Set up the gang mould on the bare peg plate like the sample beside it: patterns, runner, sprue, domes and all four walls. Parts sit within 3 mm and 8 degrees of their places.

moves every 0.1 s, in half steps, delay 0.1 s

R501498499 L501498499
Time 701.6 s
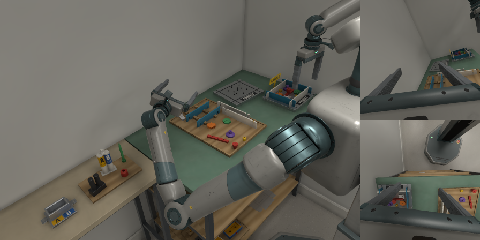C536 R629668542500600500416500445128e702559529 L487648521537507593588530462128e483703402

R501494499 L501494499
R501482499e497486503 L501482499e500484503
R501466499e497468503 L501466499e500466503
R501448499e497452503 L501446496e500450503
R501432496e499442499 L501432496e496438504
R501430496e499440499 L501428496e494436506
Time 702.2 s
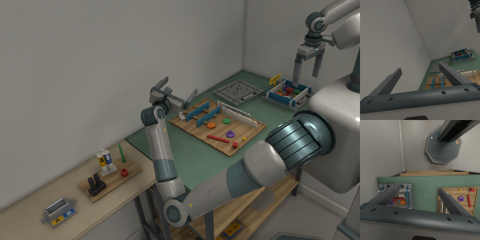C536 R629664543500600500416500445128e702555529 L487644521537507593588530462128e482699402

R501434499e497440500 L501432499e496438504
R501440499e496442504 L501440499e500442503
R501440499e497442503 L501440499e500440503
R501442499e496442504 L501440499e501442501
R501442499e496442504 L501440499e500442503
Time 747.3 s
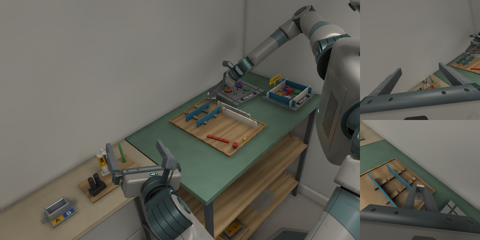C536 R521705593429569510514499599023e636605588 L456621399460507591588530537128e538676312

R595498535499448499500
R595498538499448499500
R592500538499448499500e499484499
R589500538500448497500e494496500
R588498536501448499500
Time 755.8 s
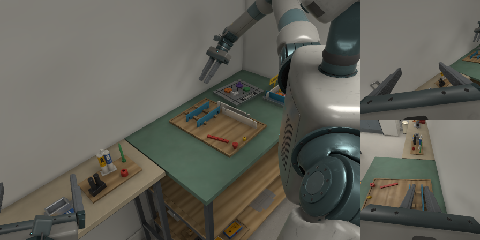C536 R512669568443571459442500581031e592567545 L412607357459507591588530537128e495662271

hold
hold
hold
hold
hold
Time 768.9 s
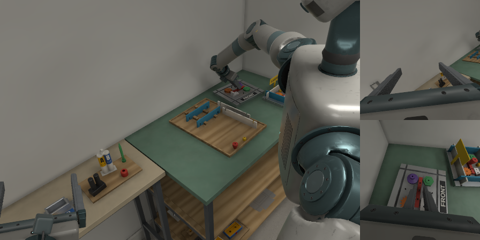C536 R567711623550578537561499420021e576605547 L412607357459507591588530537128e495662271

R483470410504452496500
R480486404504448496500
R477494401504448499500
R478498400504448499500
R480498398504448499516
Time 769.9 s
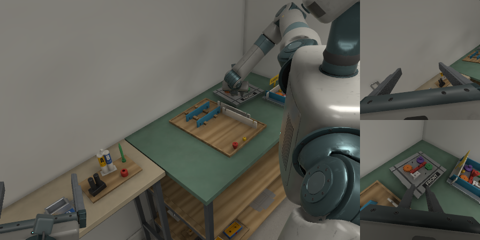C536 R559705588517573567597500475037e603591545 L413607357459507591588530537128e495662271

R480498401506448500500e514494494
R480498401506446500500e510496496
R480498401506446500500e506498497
R481498400506446503500
R481498400506446503500
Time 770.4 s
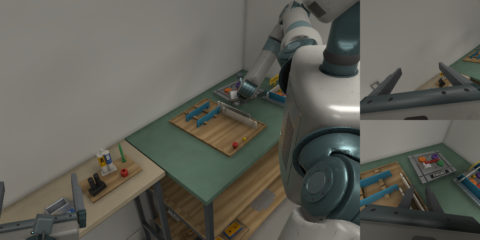C536 R555705570493570571599499511037e607590544 L413607357459507591588530537128e495662271

R480498398506446503500
R481498400506446503500
R480498401506446503500e476512507
R480498401504446504500
R481498400504448504500
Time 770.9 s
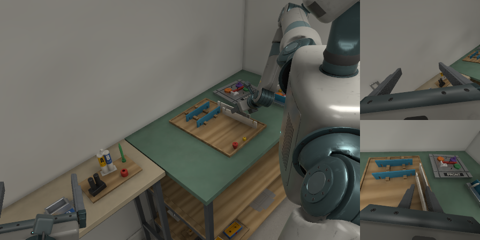C536 R551705551467567567589499545037e605591544 L413607357459507591588530537128e495662271

R481500400504448504500
R481500400504446504500
R481500400504446504500
R481498403503446506500
R482498401503446506500
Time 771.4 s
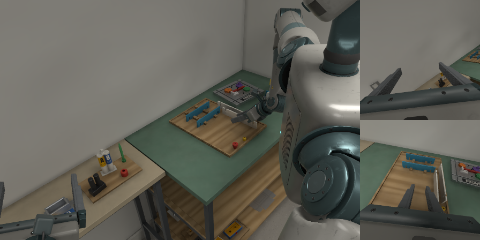C536 R547705532443564552568499574037e601595545 L413607357459507591588530537128e495662271

R482498401503446506500
R482498401504446507500
R481498400501446507500
R481500403501446507500
R483504407501448507500
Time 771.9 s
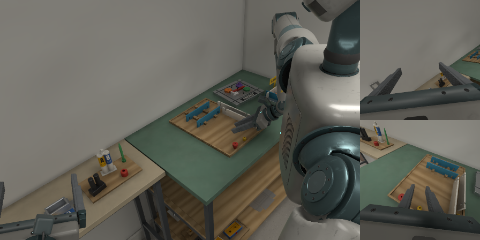C536 R543705513426560530537499593037e599599546 L413607357459507591588530537128e495662271

R487512422500458506500e493520499
R491526446500470503500e491530497
R497530469
R498522484
hold
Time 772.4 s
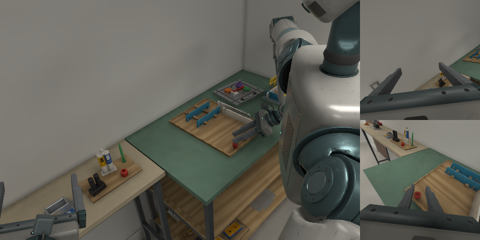C536 R541708499419558510512500599037e597603545 L413607357459507591588530537128e495662271

hold
R501500499
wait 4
R503500500
hold
hold
hold
R501510499
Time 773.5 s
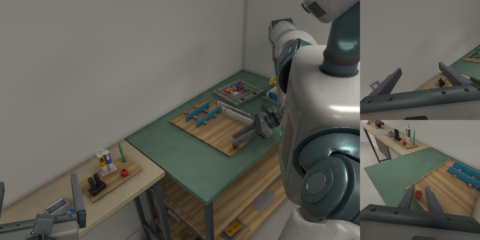C536 R540710499419558509511500599037e596605545 L413607357459507591588530537128e495662271

R501522499
R501530499
R501528499
R501520499
hold
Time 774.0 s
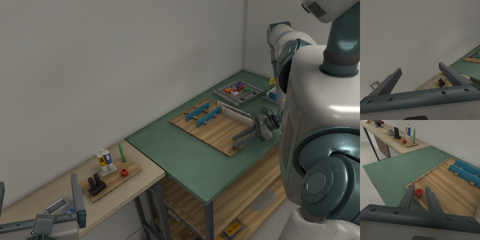C536 R540714499419558509511500599037e595608545 L413607357459507591588530537128e495662271

hold
R501500499500500500483
hold
hold
hold
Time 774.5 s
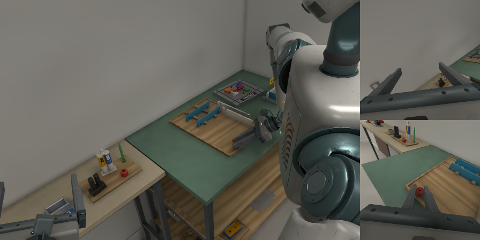C536 R540715499419558509511500599025e594610545 L413607357459507591588530537128e495662271

R500496500
R500482500501500501494
R501462504
R506434520500504500500
R510414541499506501500
R517420579499512501500
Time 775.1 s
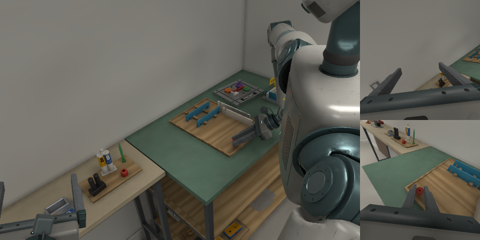C536 R540711500419558510511500599025e596605545 L412607357459507591588530537128e495662271

R523440613500516503500
R528466637501520501500
R531484651501524501500
R531492657500526500500
R532496658500526500500
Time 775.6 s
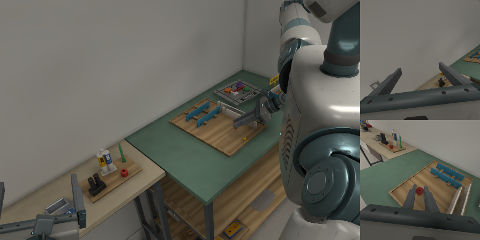C536 R544700520420557518521500598025e606585544 L413607357459507591588530537128e495662271

R533496660501526499500
R533496660501526499500
R533496660501526499500
R531496660501526501500
R531496660501526501500
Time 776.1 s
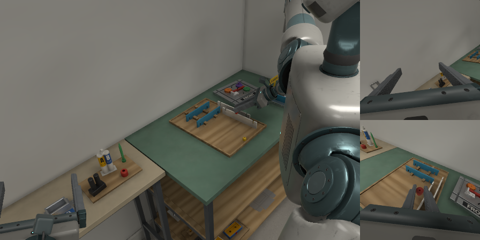C536 R550700551424558530537500593025e609578543 L413607357459507591588530537128e495662271

R532496658501526501500
R532496658501526499500
R532496658501526499500
R532496658501526499500
R532496658501526499500
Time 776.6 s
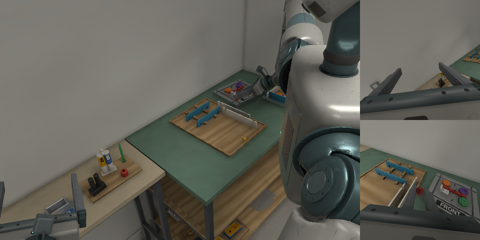C536 R556700583430557542552500585025e609578543 L413607357459507591588530537128e495662271

R533498657501526499500
R532498655501526499500
R529504647501524501500
R528510634501522501500
R522524595
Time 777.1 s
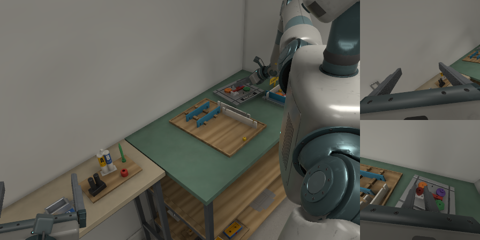C536 R561700613438557553565500576025e605583544 L413607357459507591588530537128e495662271

R513534555501510499500
R507530521
R503518506
hold
hold
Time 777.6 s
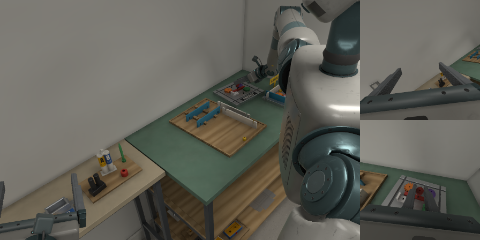C536 R564706626442557558570500571025e601592545 L413607357459507591588530537128e495662271

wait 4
R501496496
hold
hold
hold
R501500496
R501502496
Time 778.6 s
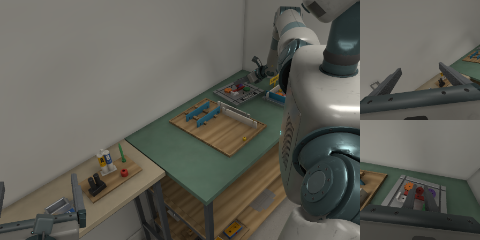C536 R564706626442557558570500571025e601593545 L413607357459507591588530537128e495662271

R503510494
R501514496
R503518497
R501518499
hold
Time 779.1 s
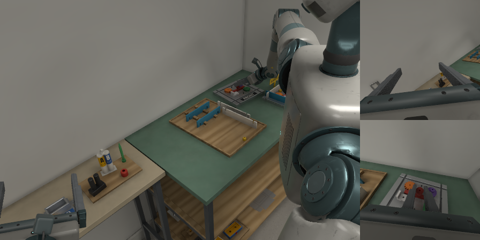C536 R564709625442557558570500571025e600595546 L413607357459507591588530537128e495662271

R500506497
hold
hold
R503500497500500500510
R503500497500500500509
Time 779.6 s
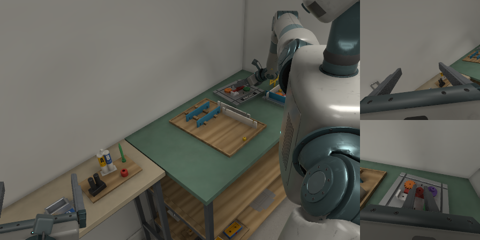C536 R564710625442557558570500571026e599597546 L413607357459507591588530537128e495662271

R501498499
hold
R501488499
R501474499
R501448493
R503420486e545422491
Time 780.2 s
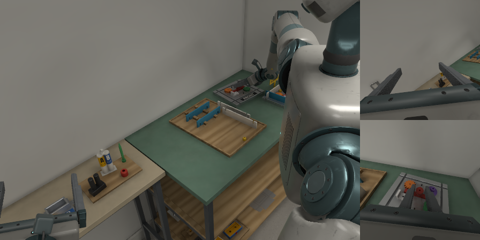C536 R564709625442557558570500571034e600596546 L413607357459507591588530537128e495662271

R505412458499498501500e554406486
R511426418497494500500
R513452381496492499495
R512474360497490497500
R508488350496490496500
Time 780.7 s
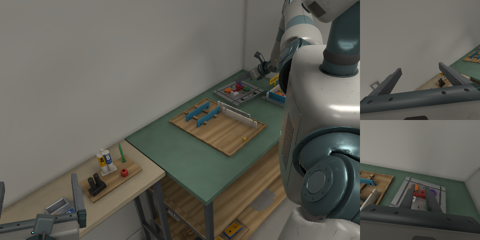C536 R565696616441558557569500572029e608579543 L413607357459507591588530537128e495662271

R503496346
R498498346497492497500
R495498346497492497500
R492498346497492497500
R489498346497494497500
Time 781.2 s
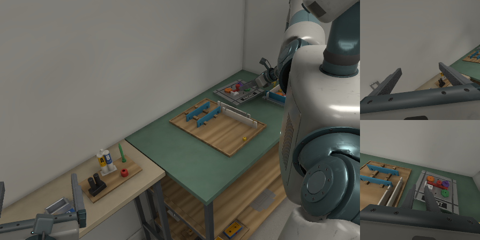C536 R565695587440560553566500575029e612570540 L413607357459507591588530537128e495662271

R485498347497494497500e504498499
R482500347497494497500
R479498347
R478498349499494499500
R478498349499494499500
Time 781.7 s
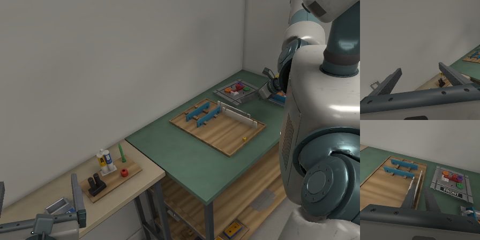C536 R562695558439562549563499578029e613570540 L413607357459507591588530537128e495662271

R477498350
R477500350497496500500
R477502350497496500500
R479516364499496499500
R484540386499496499500
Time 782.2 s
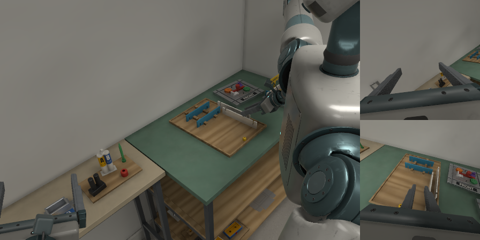C536 R557695529439563547561500579029e607582544 L413607357459507591588530537128e495662271

R488564418
R494580452
R498580476
R500570489
R500550494
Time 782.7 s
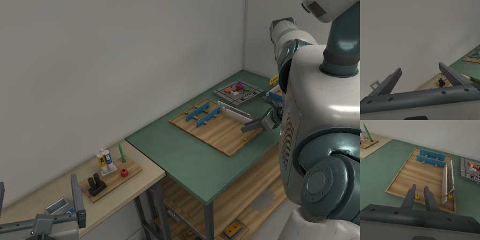C536 R555706514438564546559500580029e597606545 L412607357459507591588530537128e495662271

R503530497
hold
hold
R501500499
hold
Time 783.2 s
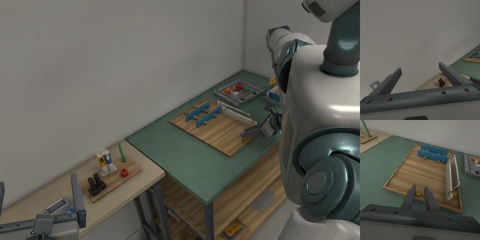C536 R555713513438564546559500581029e594612544 L413607357459507591588530537128e495662271

hold
R499510499
R499520499
R499528499
R499526499
R500518500
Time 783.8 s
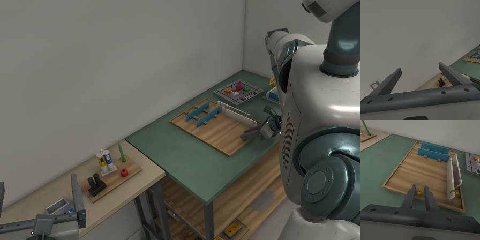C536 R554716513438564546559500581029e593615544 L413607357459507591588530537128e495662271

R501510499
hold
R503500497500500500484
hold
R501498499
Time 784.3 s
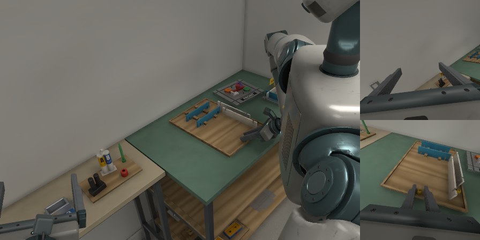C536 R554718513438564546559500581017e593617543 L413607357459507591588530537128e495662271

hold
R501496499
R501484499500500500494
R501466501
R503440511500502500500
R507420530500504500500
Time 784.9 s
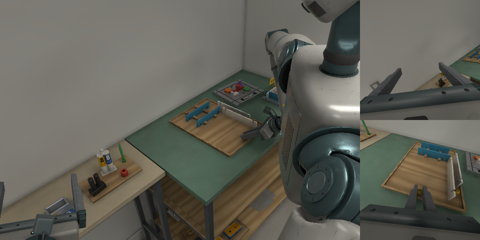C536 R554716513438564546559500580017e593615544 L412607357459507591588530537128e495662271

R513426564500508500500
R519444597500512500500
R525468626501516501500
R528482640500520500500e545400494
R528492646500522500500e542414491
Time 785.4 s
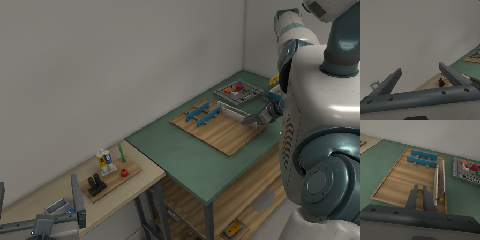C536 R557705529442564550565500576017e601595545 L413607357459507591588530537128e495662271

R528494648500522500500
R529496647500522500500
R529496647500522500500
R529496647500522500500
R529496647500522500500
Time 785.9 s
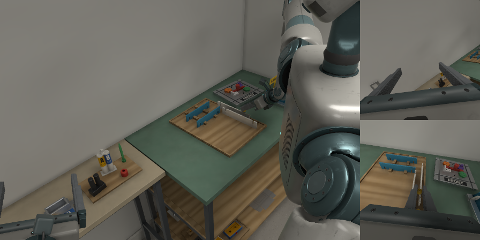C536 R562704558449564557575500566017e608581543 L413607357459507591588530537128e495662271

R528496646500522500500
R528496646501522499500
R528496646501522499500e508496497
R528496646501520499500
R528496646501520501500
